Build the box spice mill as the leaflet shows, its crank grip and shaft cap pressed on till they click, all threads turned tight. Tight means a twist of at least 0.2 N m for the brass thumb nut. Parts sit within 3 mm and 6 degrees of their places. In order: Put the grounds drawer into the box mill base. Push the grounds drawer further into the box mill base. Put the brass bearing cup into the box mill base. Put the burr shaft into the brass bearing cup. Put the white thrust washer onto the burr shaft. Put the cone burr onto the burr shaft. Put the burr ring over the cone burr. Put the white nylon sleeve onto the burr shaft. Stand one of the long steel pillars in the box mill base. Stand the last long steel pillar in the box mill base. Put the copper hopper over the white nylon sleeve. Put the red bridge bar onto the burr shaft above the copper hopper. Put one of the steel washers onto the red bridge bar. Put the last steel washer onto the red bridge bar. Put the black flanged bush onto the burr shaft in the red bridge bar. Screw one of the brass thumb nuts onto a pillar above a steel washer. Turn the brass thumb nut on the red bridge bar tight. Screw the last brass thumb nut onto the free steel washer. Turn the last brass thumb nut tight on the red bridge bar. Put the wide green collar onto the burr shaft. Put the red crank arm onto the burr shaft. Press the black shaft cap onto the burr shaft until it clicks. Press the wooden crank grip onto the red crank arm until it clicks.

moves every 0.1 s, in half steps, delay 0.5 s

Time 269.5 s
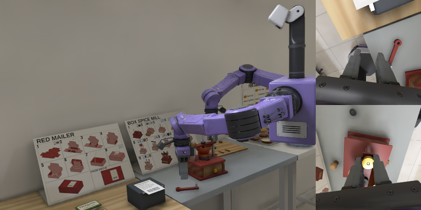C509 R563603608500600500569500428023e624524661 L519617530500600500494500600034e559548458

R500500502500414500500
R500500502500384500500
R500500500500380500500
R500500500500380500500
R500500500500380500500
R500500500500378500500
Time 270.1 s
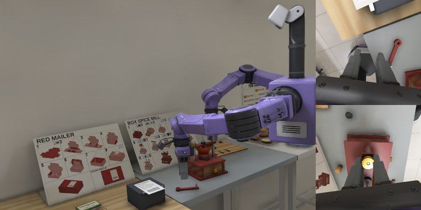C509 R563603608500600500568500427029e624525661 L519617530500600500494500600034e559548458

R500500502500378500500
R500498502500380500500
R502498500500380500500
R502498500500380500500
R500500500500380500500
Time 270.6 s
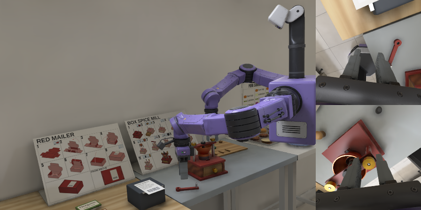C509 R563603608500600500599500513033e624524660 L519617530500600500494500600034e559548458

R500500500500380500500
R500500500498380500500
R500500500498380500500
R500500500500380500500
R500500500500378500500
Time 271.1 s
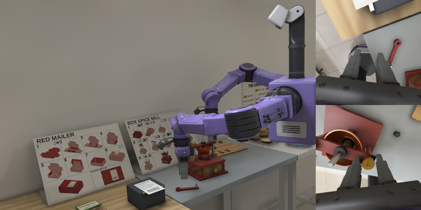C509 R563603608500600500545500589033e624522660 L519617530500600500494500600034e559548458

R500500500500378500500
R500500500500380500500e500492496
R500500500500380500500
R502500500500380500500
R500500500498380500500
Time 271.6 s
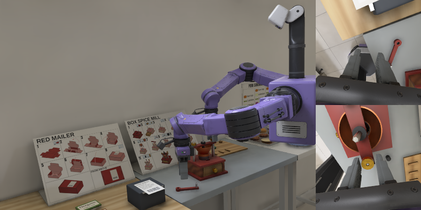C509 R563603608500600500452500588033e624522659 L519617530500600500494500600034e559548458

R500500500498380500500
R500500500500386500500
R500498500500422500500
hold
R500500500500492500500
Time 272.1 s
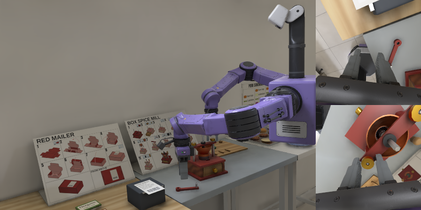C509 R563603608500600500400500509033e624521658 L519617530500600500494500600034e559548458

hold
hold
hold
R502498500500500500467
hold
